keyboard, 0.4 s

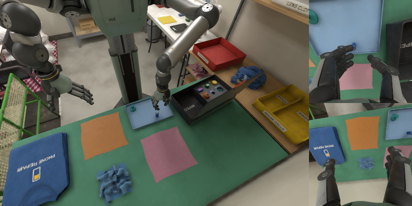R -341 465 342, 0 100 0, 93 0 36, 126, tips 0 -75 145, 23 74 147, 0 74 147, -23 74 147. L 44 700 500, 0 100 1, 97 -1 22, 34, tips 0 26 145, 23 -25 147, 0 -25 147, -23 -25 146. Base. Camera 820, 0 81 59, 100 0 0

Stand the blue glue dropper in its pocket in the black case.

L> a27 f32 s10
